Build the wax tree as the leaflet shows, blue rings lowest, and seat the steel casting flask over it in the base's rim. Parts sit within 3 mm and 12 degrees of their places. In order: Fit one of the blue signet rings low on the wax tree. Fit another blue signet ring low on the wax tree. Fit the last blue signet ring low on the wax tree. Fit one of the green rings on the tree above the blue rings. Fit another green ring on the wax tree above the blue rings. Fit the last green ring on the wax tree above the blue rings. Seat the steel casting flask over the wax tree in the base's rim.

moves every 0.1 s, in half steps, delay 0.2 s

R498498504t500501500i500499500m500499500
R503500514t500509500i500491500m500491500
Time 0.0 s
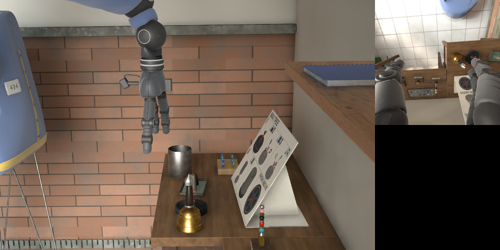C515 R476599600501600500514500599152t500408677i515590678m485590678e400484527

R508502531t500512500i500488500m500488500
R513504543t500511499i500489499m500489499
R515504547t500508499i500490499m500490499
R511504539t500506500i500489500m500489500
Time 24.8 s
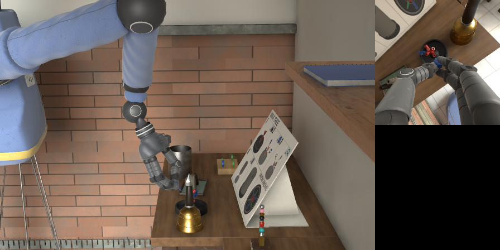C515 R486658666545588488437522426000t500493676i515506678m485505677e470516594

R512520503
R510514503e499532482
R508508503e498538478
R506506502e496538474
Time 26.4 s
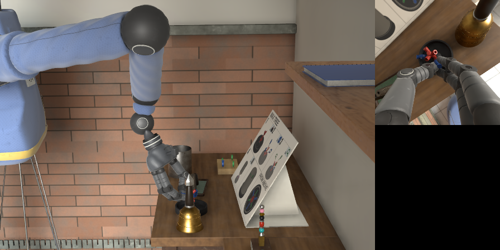C515 R492667666546588488437523426000t500493676i515506678m485505677e472528590

Rt500489500i500511500m500511500
Rt500491500m500509500
hold
hold
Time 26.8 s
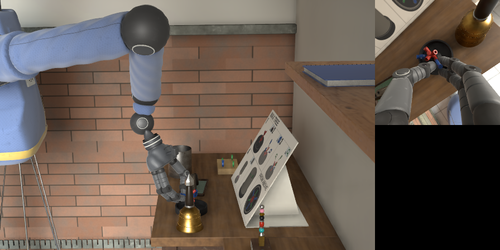C515 R492667666546588488437523426008t500484676i515515678m485514678e472528590

hold
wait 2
R484490501
R474478502
R478462504500502498500
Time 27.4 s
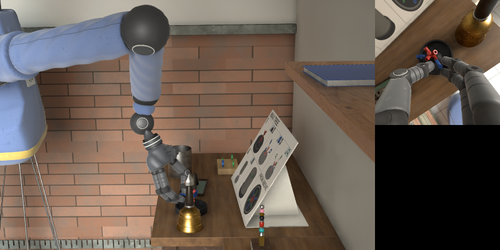C515 R492667666546588488437523426014t500481676i515518678m485517678e472528590

R491452509502506500500
R508460525510512501500
R519476541520522501500
R530488562532534504500e493508483
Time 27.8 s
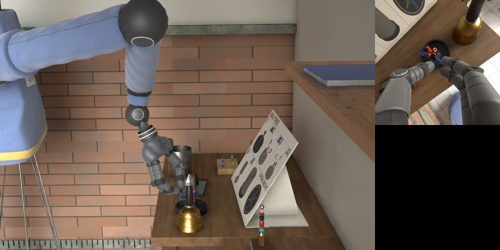C515 R488659667546588489435525428014t500481676i515518678m485517678e471523591

R539492577540544507500e497516488
R544492587543548509500e499526486
R544492591545550511500e503532492
R544492593545554513500
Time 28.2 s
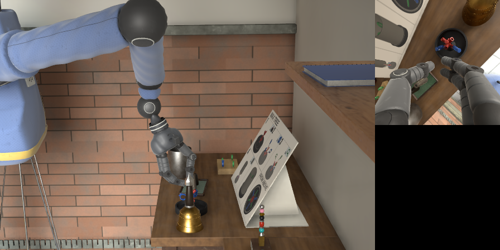C515 R496657681541591498418536456014t500481676i515518678m485517678e471523590

R546492593545554515500
R546494593543552517500
R548492593543554519500e512546505
R546492593541554523500e513544509
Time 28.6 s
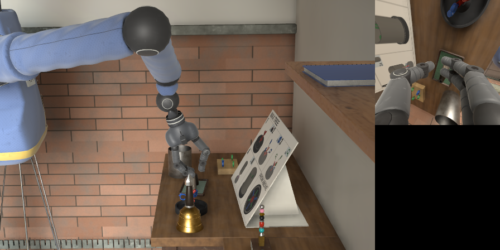C515 R506656701533593514406533503014t500481676i515518678m485517678e473529592

R546494593540554525500e513550509
R546494593538552525500e515556513
R546494593538552527500e517556521
R546494593536552531500
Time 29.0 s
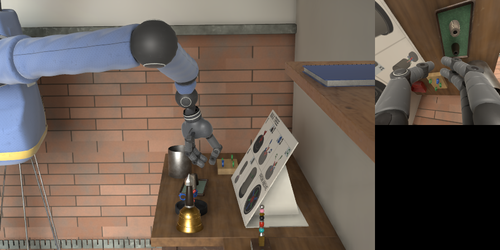C515 R516655721526592528412510546014t500481676i515518678m485517678e476538596

R544496591536552533500
R542494587532548532500
R539496579528544532500
R532498564524536528500
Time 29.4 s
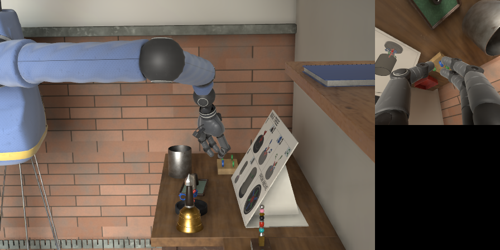C515 R525654741518588543437477574014t500481676i515518678m485517678e481549602

R523504550517526519500
R512516529509516511500e503532512
R503528514506508504500e502526506
R498526504
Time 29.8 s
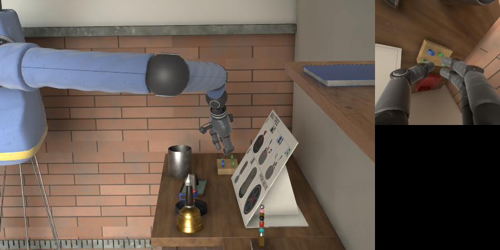C515 R532654754513584552462456581014t500481676i515518678m485517678e483559608

R498512502
hold
hold
R498498502
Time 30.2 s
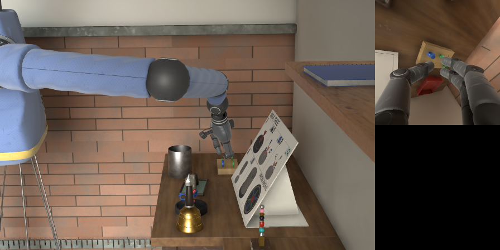C515 R532659754513584553464454581014t500481676i515518678m485517678e484563609

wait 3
R498510502500498500500t500496500i500503500m500504500
R500524502
R500530502m500503500
R498526500t500499500
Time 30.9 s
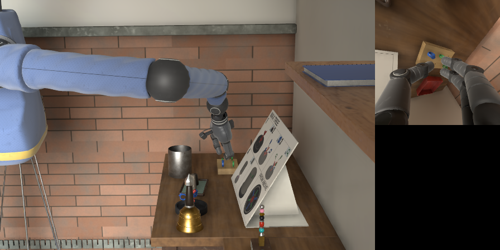C515 R532660755513584553464454581016t500480676i515518678m485518678e484564609

R498516500
R498508502
hold
hold
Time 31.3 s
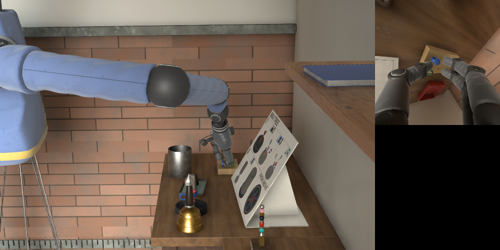C515 R533666754513584553463454581021t500477676i515521678m485521678e484567610

hold
R498500500t500504500i500495500m500495500
hold
R498500502t500504500i500495500m500495500
R498500502t500504500i500495500m500495500
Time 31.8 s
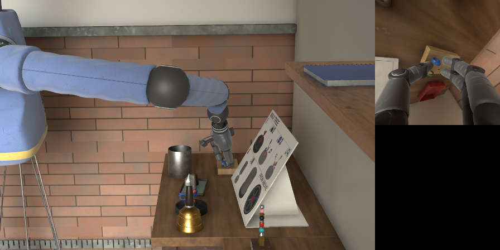C515 R533667754513584553463454581017t500480676i515518678m485519678e484568610

R498500502t500504500i500495500m500495500
R498500502t500504500i500495500m500495500
Rt500504500i500495500m500495500
Rt500504500i500495500m500495500
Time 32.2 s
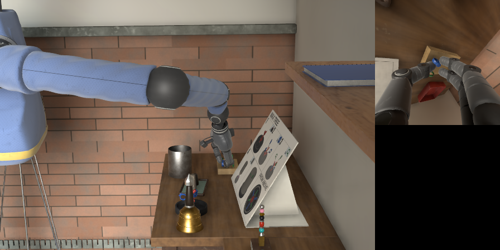C515 R533667754513584553463454581006t500485676i515513678m485513678e484568610

R498498502t500504500m500496500
Rt500504500
Rt500501499i500497498m500499499
Rt500504498i500495498m500496498
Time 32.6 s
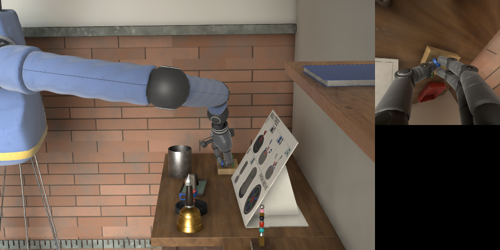C515 R533667755513584553463454581000t500489677i515509679m485508678e484568610

hold
R498496502t500502500m500498500
R498484502
R498470502
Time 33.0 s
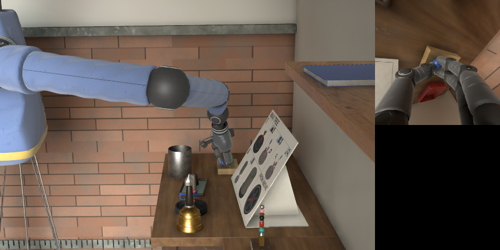C515 R533667755513584553463454581000t500491675i515506678m485505677e484568610

R498454500t500502499e500474496
R498446498500500502500t500503499i500497499m500498499e500468496
R495452490500506504500
R490470475499514510500
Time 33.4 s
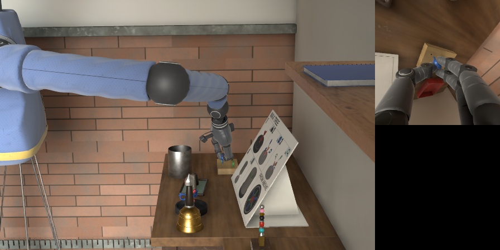C515 R533661754513584553463454581000t500491676i515505678m485505678e483565609

R485482451499526518500
R483490431498536524500t500502499
R476496416498542528500e474506438
R474494408498548530500t500503498m500498499e470500434
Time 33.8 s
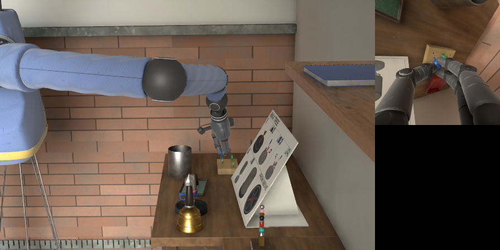C515 R530655746512585551480451585000t500491676i515505678m485505677e482562604

R473494404496552532500t500504498i500496499m500497499e465500429
R473496402496552532500t500505498e466502434
R473496400496552532500i500495498m500496499e462502433
R473492400496554530500t500506498e462500435
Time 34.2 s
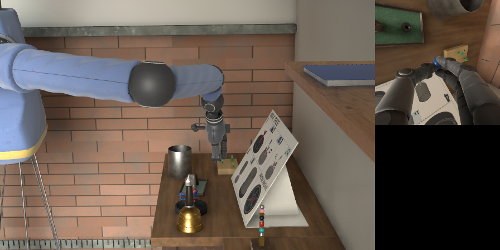C515 R525654726511588546522452585000t500491676i515505678m485505677e475562589

R473490402496554528500m500496498e458498435
R469500400494554530500i500495498e458504439
R473492402494556528500t500506497m500496498e454496439
R475492402494556526500
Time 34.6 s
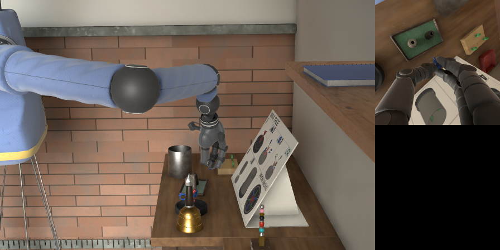C515 R519654704509591541563463569000t500492676i515505678m485504677e466562575

R473494404494554526500
R473492402492556526500
R473494402492556524500e453492449
R475494404493556522500
